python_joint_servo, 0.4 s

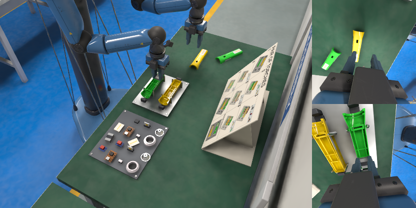R joints -31 4 99 0 -103 115, 406 -22 49, 0 0 -100, -100 -10 0, 23. L joints 1 5 108 0 -113 -86, 455 223 101, 0 0 -100, -100 -9 0, 46. Torso joints 717. Base. Camera 943 -802 940, -38 54 -75, 83 56 -2
right.servo_j([-0.535, 0.067, 1.734, 0.002, -1.799, 2.010])
right.gripper.move(0.023)
left.servo_j([0.021, 0.087, 1.876, 0.001, -1.965, -1.502])
left.gripper.move(0.046)
torso.move(0.717)
base.move(0.000, 0.000, 0.000)

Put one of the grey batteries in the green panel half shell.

right.gripper.move(0.037)
